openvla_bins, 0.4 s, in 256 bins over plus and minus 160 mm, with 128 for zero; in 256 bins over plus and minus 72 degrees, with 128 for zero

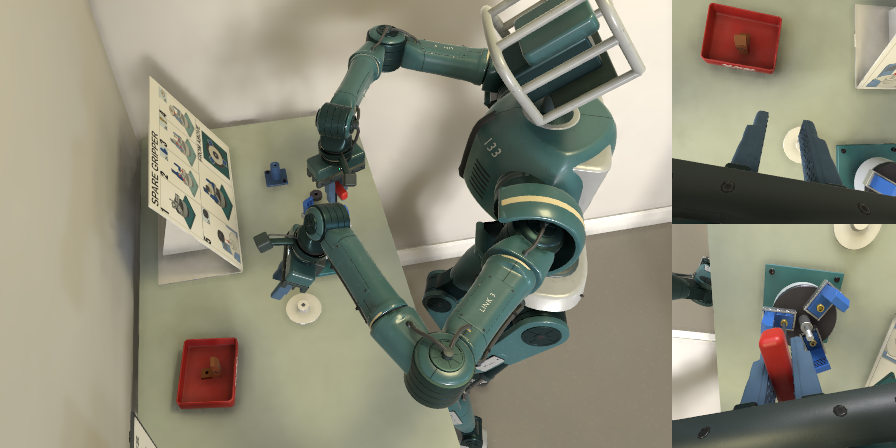R 1 -60 1291, 0 64 77, -86 40 -32, 15. L -108 114 1140, -45 56 70, 2 -77 63, 32. Base. Camera 2006, -1 -64 -77

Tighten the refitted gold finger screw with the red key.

128 128 128 128 70 58 0 128 128 128 128 128 128 73 128 128 128
